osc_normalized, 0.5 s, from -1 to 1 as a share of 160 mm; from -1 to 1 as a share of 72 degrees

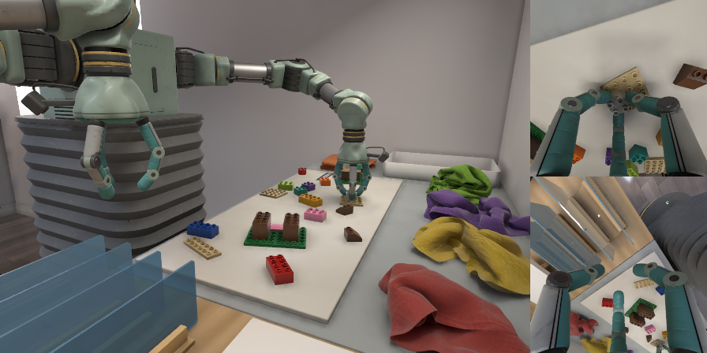R 351 -281 190, 0 0 -100, -34 94 0, 47, tips 0 -31 146, 28 16 146, -27 16 147. L 546 345 37, 2 2 -100, 27 -96 -1, 25, tips 0 19 145, 18 -10 146, -18 -11 145. Base. Camera 758 -608 317, -45 86 -24, 89 46 0

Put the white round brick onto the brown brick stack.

[-0.003, 0.003, 0.002, 0.000, 0.000, 0.000, 0.34, 0.000, 0.000, 0.000, 0.000, 0.000, 0.000, 0.000, 0.000, 0.000, -0.123, -0.345, 0.192, 0.000, 0.002, 0.012, 0.86, 0.000, 0.000, 0.000, 0.000, 0.000, 0.000, 0.000, 0.000, 0.000, 0.000, 0.000, 0.000]
